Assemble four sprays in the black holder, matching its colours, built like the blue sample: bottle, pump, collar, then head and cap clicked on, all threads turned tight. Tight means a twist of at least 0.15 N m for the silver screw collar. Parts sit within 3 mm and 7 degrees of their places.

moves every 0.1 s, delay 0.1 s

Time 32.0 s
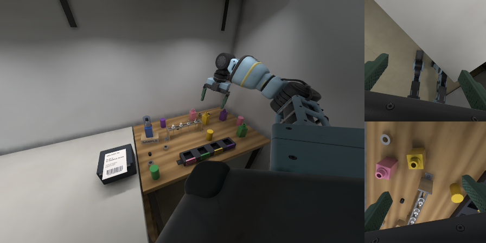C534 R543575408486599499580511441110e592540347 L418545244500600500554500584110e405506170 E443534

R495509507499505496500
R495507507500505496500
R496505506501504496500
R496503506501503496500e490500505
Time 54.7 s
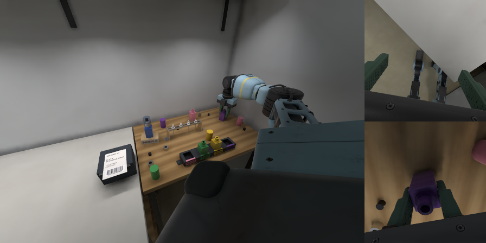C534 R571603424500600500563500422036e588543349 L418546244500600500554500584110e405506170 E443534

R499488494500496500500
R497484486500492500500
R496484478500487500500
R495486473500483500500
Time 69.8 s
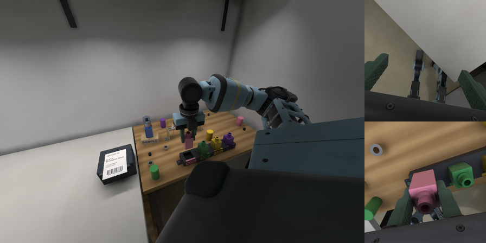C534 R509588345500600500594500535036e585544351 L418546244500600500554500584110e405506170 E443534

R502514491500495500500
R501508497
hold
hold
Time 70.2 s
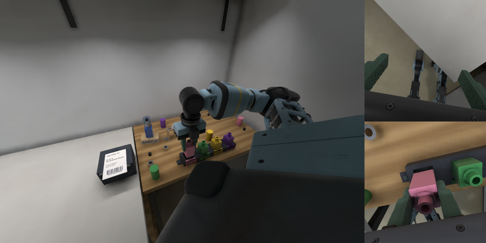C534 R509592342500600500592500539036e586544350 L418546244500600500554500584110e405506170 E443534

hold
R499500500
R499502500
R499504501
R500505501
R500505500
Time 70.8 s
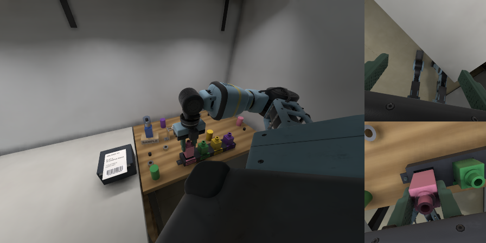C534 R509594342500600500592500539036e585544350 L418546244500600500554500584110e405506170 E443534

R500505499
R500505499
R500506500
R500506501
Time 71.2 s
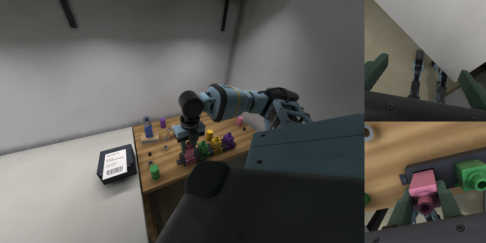C534 R509596342500600500592500539036e585544350 L418546244500600500554500584110e405506170 E443534

R500505500
R500505500
R500506500
R500506500
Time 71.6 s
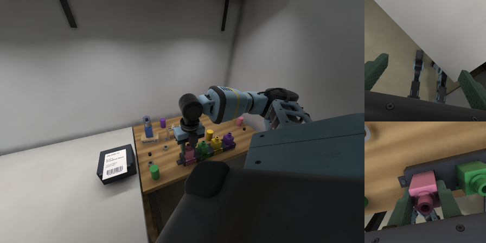C534 R509599342500600500592500539036e586545350 L418546244500600500554500584110e405506170 E443534

R500505500
R500505500
R500504500
R500503500
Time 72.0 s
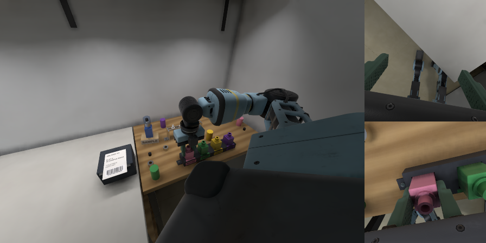C534 R509601342500600500592500539036e586545350 L418546244500600500554500584110e405506170 E443534

hold
hold
R500500500
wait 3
R500500500500500500512
hold
hold
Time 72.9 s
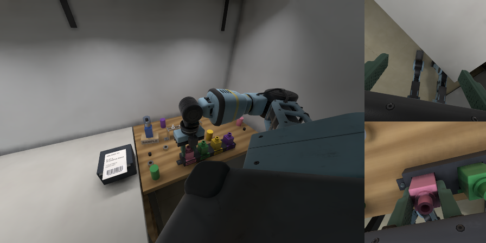C534 R509601342500600500592500539043e586545350 L418546244500600500554500584110e405506170 E443534

hold
R500498500
R500493500
R499487501
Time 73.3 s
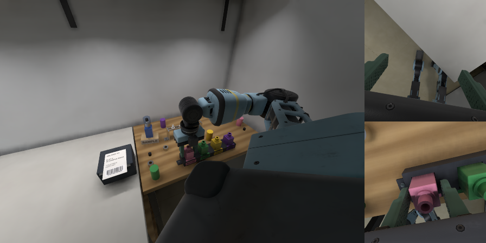C534 R509600342500600500592500539048e586545350 L418546244500600500554500584110e405506170 E443534

R498481505
R494478513500500500474
R489480524
R484483534
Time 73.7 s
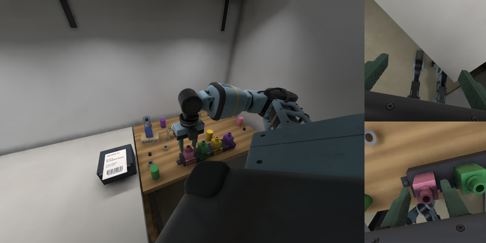C534 R507592346500600500592500539037e583546352 L418546244500600500554500584110e405506170 E443534

R481487540
R479490543
R478493544500501500500
R479496543
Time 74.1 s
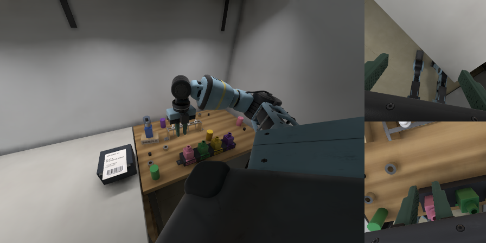C534 R499587364500600499592500539022e571552355 L418546244500600500554500584110e405506170 E443534

R481498540
R485499532
R490499522
R494500513e493499501
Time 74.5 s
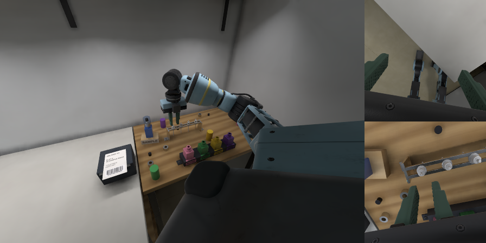C534 R491586379500600499592500538022e560555357 L418546244500600500554500584110e405506170 E443534

Re497497501
hold
hold
hold
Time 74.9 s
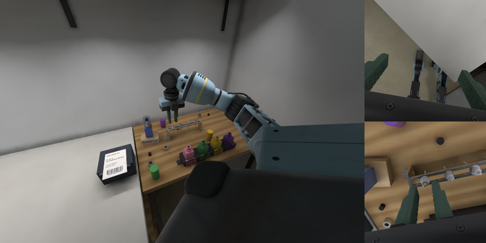C534 R490586381500600499592500538022e560554357 L418546244500600500554500584110e405506170 E443534

R500503500
R500507499
R500512498
R500515499
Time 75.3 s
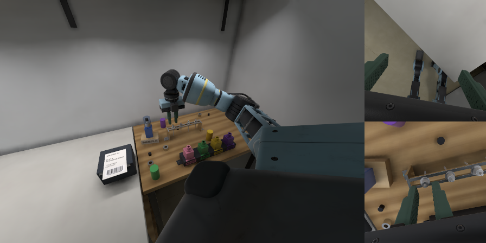C534 R490589381500600500592500538022e561555357 L418546244500600500554500584110e405506170 E443534

R500515500
R500512500
R500507500
R500503500
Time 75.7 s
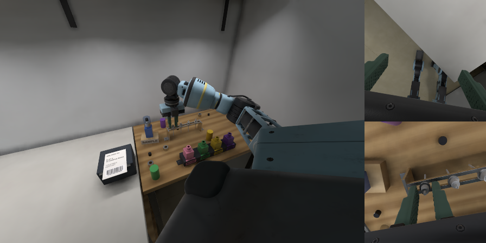C534 R490594381500600500592500538022e561556357 L418546244500600500554500584110e405506170 E443534

hold
hold
R499500500501500500478
hold
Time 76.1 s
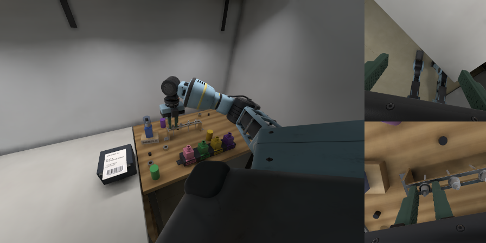C534 R490594381500600500593500538012e562556357 L418546244500600500554500584110e405506170 E443534

hold
hold
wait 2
R500494500
R501486500
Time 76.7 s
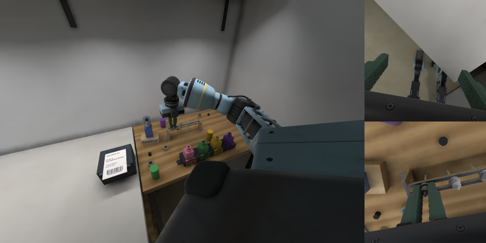C534 R490593381500600501592500538011e561556357 L418546244500600500554500584110e405506170 E443534

R501474500
R500466499e495488502
R500466499e494482503
R502473497e498484502
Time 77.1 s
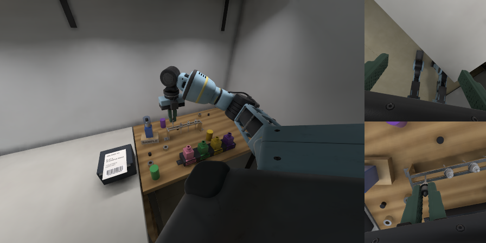C534 R490580381500600501592500538011e559551358 L418546244500600500554500584110e405506170 E443534

R507481488e508487500
R512487477
R517491466
R521494457
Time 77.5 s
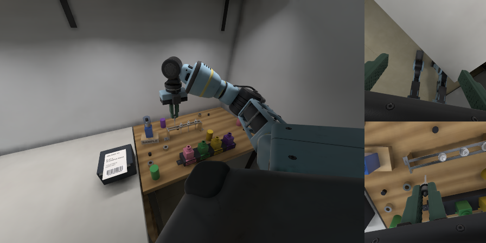C534 R495574371500600501593499538011e565547357 L418546244500600500554500584110e405506170 E443534

R524497452499499500500
R524499452
R522500455
R519500460
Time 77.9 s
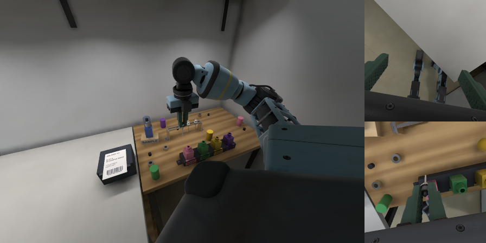C534 R505573351500600501592500539011e577544354 L418546244500600500554500584110e405506170 E443534

R514501471
R509501483
R504500492
hold
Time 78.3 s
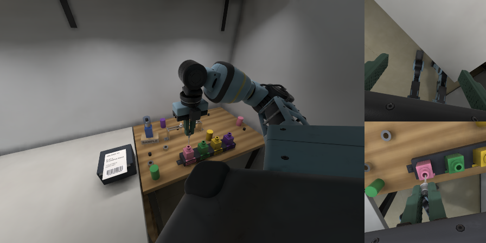C534 R509573343500600500592500539011e582543352 L418546244500600500554500584110e405506170 E443534

hold
hold
R499502499
R499505499500499500500
R499509499
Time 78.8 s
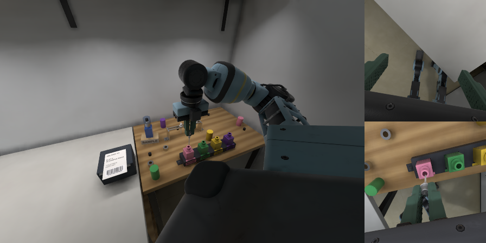C534 R509573342500600500592500539011e581543352 L418546244500600500554500584110e405506170 E443534

R500513500
R500517500
R500519500
R500519501
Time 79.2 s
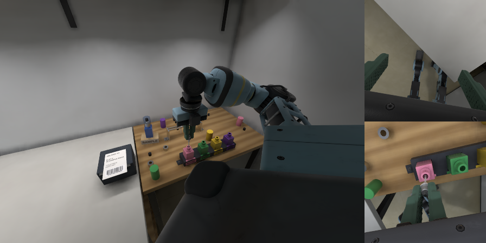C534 R509580342500600500592500540011e583543351 L418546244500600500554500584110e405506170 E443534

R500516500
R500514500
R500511500
R500509500
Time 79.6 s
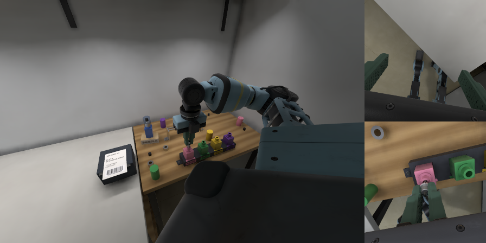C534 R509587342500600500592500540011e585543351 L418546244500600500554500584110e405506170 E443534

R500507500
R500505500
hold
R500501500
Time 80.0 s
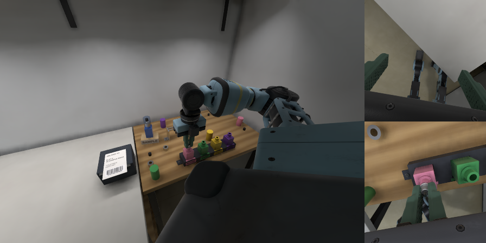C534 R509589342500600500592500540011e585543351 L418546244500600500554500584110e405506170 E443534

hold
hold
R500501500500500500513
hold
hold
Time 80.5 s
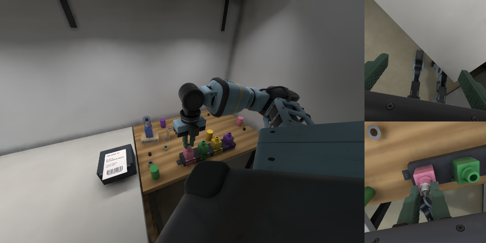C534 R509589342500600500592500540024e585543351 L418546244500600500554500584110e405506170 E443534

hold
R500496501
R500491503
R498487511
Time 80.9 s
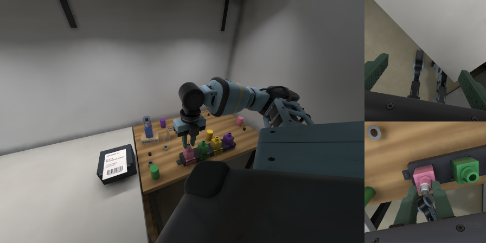C534 R509588343500600500592500540024e585543351 L418546244500600500554500584110e405506170 E443534

R495486522
R493488535500500500497
R491493545
R490499550
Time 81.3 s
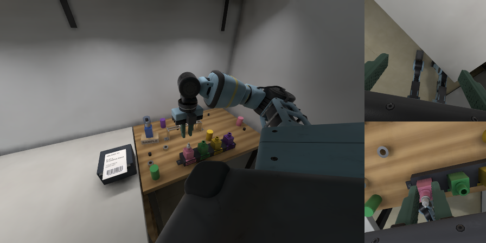C534 R506583357500600500592500539021e581545352 L418546244500600500554500584110e405506170 E443534

R490503552e482505507
R491505550
R491506546
R493507537
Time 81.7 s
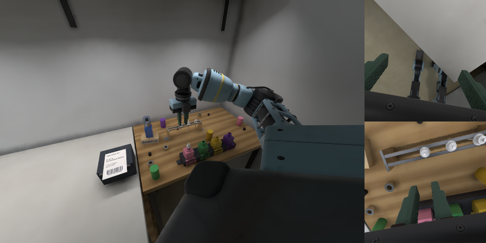C534 R502584378500600499592500539021e574547355 L418546244500600500554500584110e405506170 E443534

R495505525
R497503513
R499501505
hold
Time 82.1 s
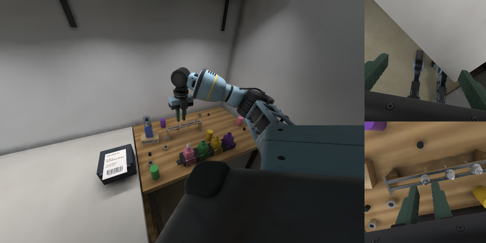C534 R501586385500600500592500540021e570549356 L418546244500600500554500584110e405506170 E443534

R500500500500500500500
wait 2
R500503500
R500507500
R500512500
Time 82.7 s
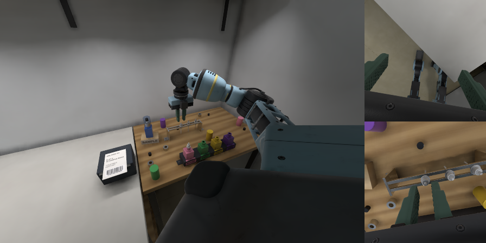C534 R501587385500600500592500540021e570549356 L418546244500600500554500584110e405506170 E443534

R500515500
R500514500
R500511500
R500507500
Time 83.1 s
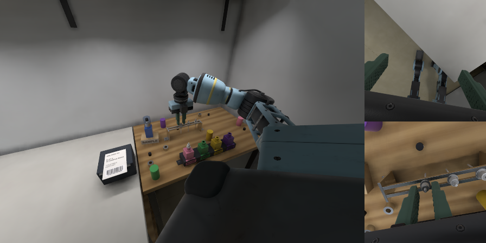C534 R501593385500600500592500540021e571550355 L418546244500600500554500584110e405506170 E443534

R500504500
hold
hold
R500500500500500500479
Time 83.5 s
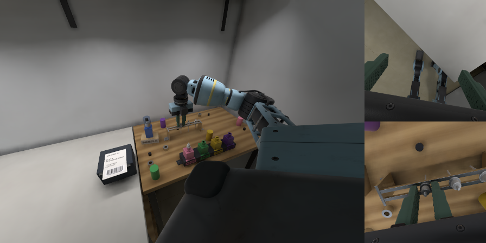C534 R501594385500600500592500540021e571550355 L418546244500600500554500584110e405506170 E443534

hold
hold
hold
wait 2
R500493500
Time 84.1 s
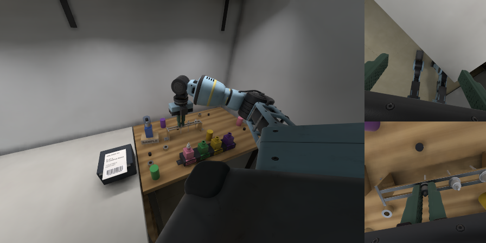C534 R501594385500600500592500540011e571550355 L418546244500600500554500584110e405506170 E443534

R500485500
R500474500
R500466500
R501467499
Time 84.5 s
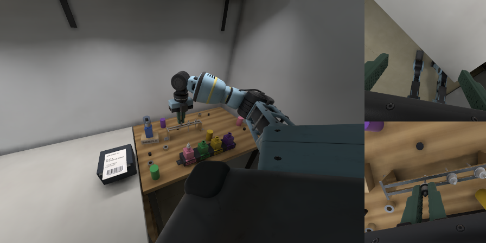C534 R501586385500600500592500539011e570549356 L418546244500600500554500584110e405506170 E443534

R502473496
R509481488
R516487478
R523492467
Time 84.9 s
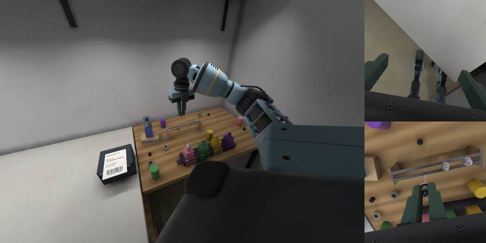C534 R503575381500600500592500540011e573546355 L418546244500600500554500584110e405506170 E443534

R528494460
R531496456
R531499455
R529500458
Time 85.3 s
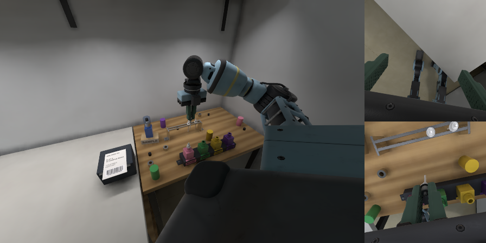C534 R515573364500600501592500540011e590539348 L418546244500600500554500584110e405506170 E443534

R526500463e532487479
R519501473e522493484
R511501484
R505501492
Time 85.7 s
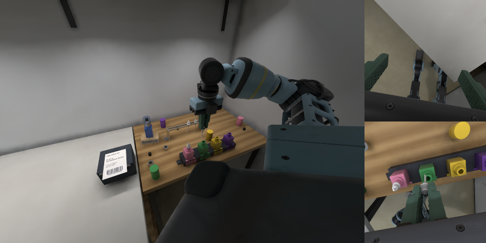C534 R525573351500600501592500540011e600535341 L418546244500600500554500584110e405506170 E443534

hold
hold
hold
R500502500
R500504500
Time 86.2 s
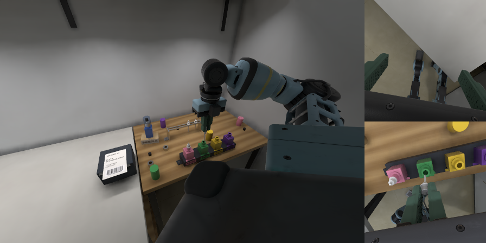C534 R526573349500600500592500540011e600535340 L418546244500600500554500584110e405506170 E443534

R500509500
R500513500
R500517500
R500518501
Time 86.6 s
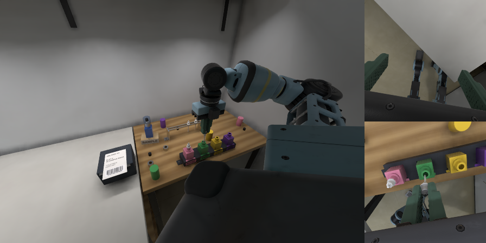C534 R526577349500600500592500539011e601535340 L418546244500600500554500584110e405506170 E443534

R500518500
R500516500
R500514500
R500512500
